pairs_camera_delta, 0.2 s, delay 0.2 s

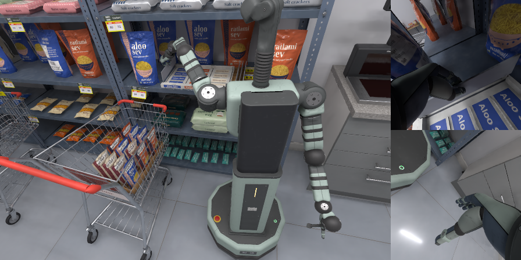R 654 505 1084, 19 85 49, 38 -53 76, 81, tips 13 -10 103, 18 89 104, 3 90 105, -11 90 102. L -192 -465 1488, 21 35 91, 97 -2 -22, 0, tips 13 -29 104, 19 -41 105, 5 -43 104, -8 -36 47. Base. Camera 1631, -8 -74 -67

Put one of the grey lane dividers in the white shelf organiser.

R: position x=+0 y=+0 z=+0 rotation rx=+0.1 ry=+0.0 rz=+0.0 | L: position x=+0 y=+4 z=+3 grip=-1 thumb thumb_x=+1 thumb_y=-10 thumb_z=-3 index index_x=-1 index_y=+7 index_z=-3 middle middle_x=+0 middle_y=+3 middle_z=-2 ring ring_x=+0 ring_y=+0 ring_z=+0
